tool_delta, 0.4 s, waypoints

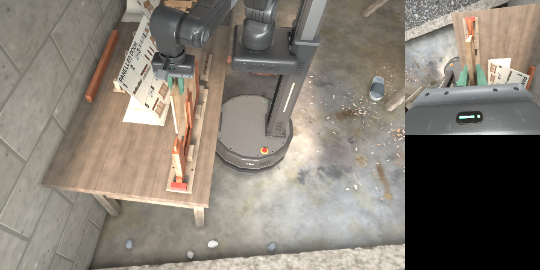R -88 657 599, 0 100 0, -99 0 14, 16. Base. Camera 1849, -1 83 55, 100 2 0

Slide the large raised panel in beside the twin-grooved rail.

R500500649500500500484 B500500500
